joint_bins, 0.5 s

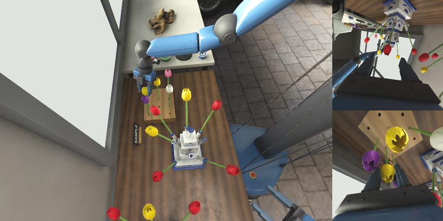R joints 22 37 45 14 -75 -69, 645 -392 943, 21 16 -96, -70 72 -4, 42. L joints 38 -3 80 77 -104 -105, 406 204 994, 35 -92 -15, 93 36 -4, 67. Torso joints 840. Base. Camera 665 121 1618, -11 -48 -87, -94 33 -7

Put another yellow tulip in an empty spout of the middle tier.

128 130 120 129 133 127 94 128 128 128 128 128 128 183 128 128 128 128
